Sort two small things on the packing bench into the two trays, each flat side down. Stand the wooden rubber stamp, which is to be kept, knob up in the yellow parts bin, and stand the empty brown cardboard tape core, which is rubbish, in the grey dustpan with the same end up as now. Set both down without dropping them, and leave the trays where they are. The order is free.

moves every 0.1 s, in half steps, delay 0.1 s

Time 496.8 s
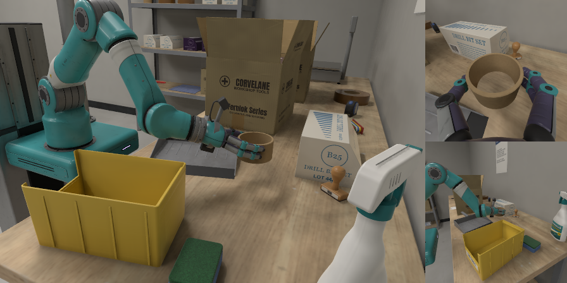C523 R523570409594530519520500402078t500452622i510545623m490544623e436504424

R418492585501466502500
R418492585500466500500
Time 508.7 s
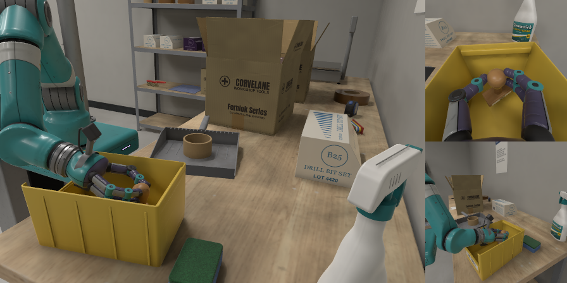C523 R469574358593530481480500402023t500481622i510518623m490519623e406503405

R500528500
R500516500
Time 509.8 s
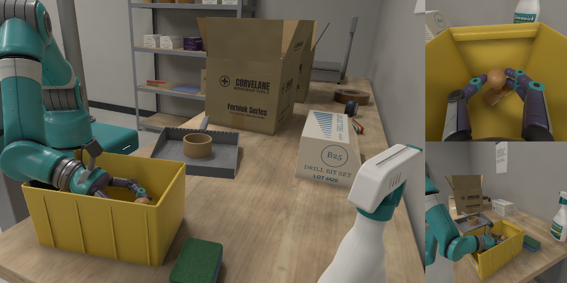C523 R469580358593530481480500402028t500478622i510521623m490521623e407507402

hold
hold
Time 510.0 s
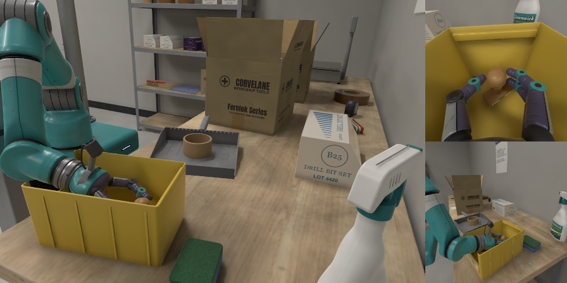C523 R469580358593530481480500402035t500475622i510524623m490524623e407507402

hold
R500496500m500501500
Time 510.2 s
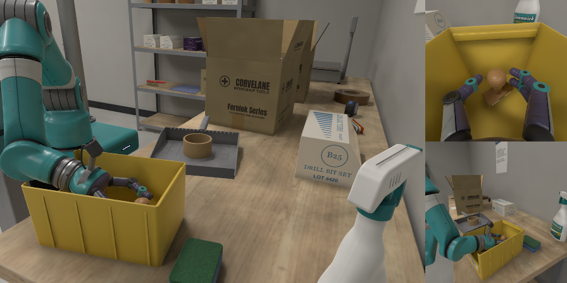C523 R469580358593530481480500402044t500470622i510528623m490529623e407507402

R500474500
R500446500
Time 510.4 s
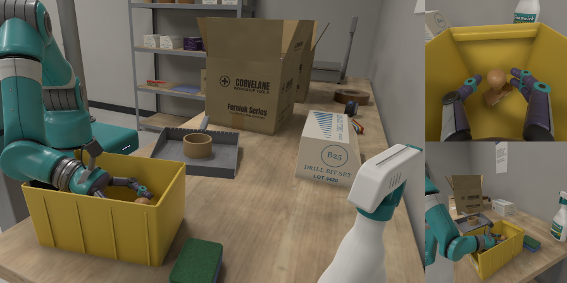C523 R469580358593530481480500402045t500470622i510529623m490530623e407506402

R500418500
R500404500
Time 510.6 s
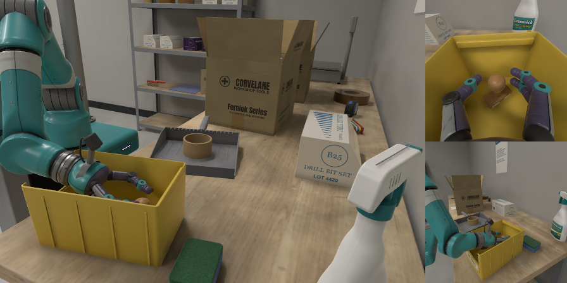C523 R469575358593531481480500402045t500470622i510529623m490530623e406503405

R500400500
R500404500499500498500
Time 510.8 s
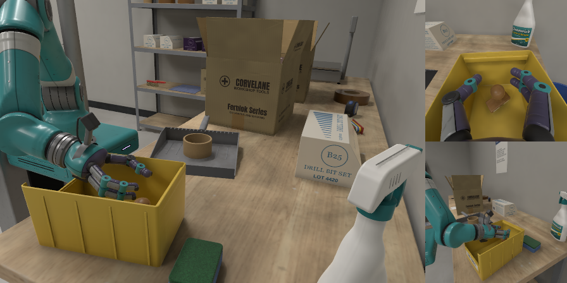C523 R469565358593531481480500402045t500470622i510529623m490530623e405498410

R500416500
R500434500
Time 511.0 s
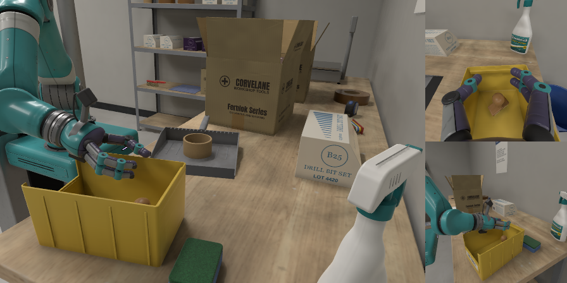C523 R469555358593530481480500402045t500470622i510529623m490530623e403494415

R500462500
R500486500
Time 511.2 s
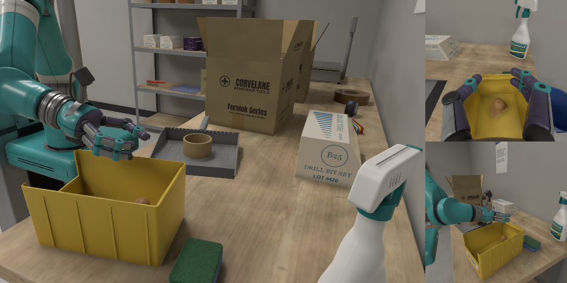C523 R469548358593530481480500402045t500470622i510529623m490530623e402491419

hold
hold
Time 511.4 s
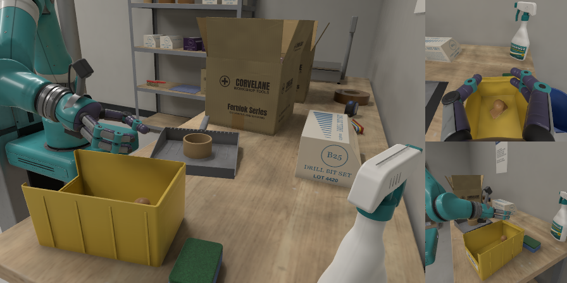C523 R469546358593530481480500402045t500470622i510529623m490530623e402490420

hold
hold
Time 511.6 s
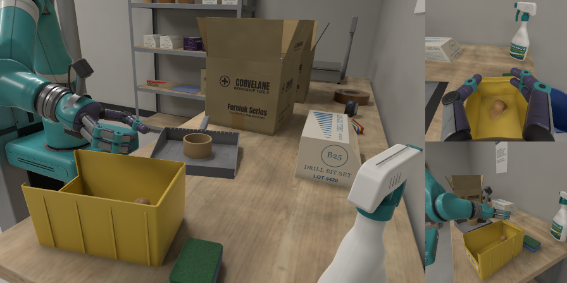C523 R469546358593530481480500402045t500470622i510529623m490530623e402490420

hold
hold
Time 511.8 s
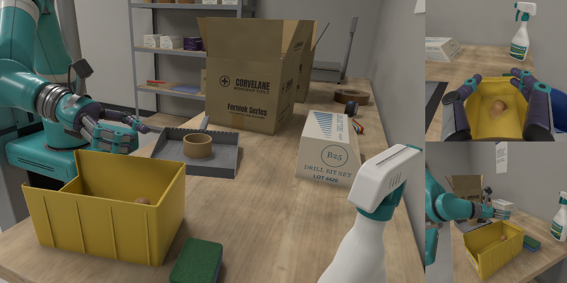C523 R469546358594530481480500402045t500470622i510529623m490530623e402491420

hold
hold
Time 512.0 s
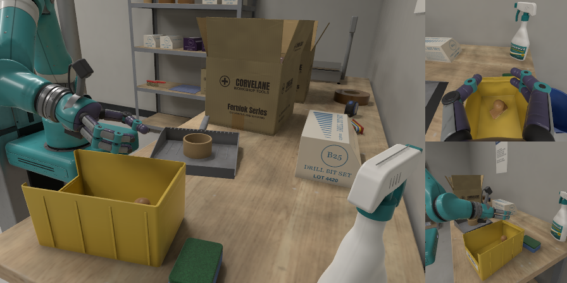C523 R469546358594530481480500402045t500470622i510529623m490530623e402491420

hold
hold
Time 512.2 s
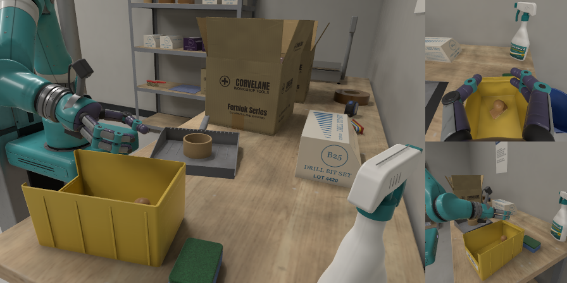C523 R469546358594530481480500402045t500470622i510529623m490530623e402491420

done
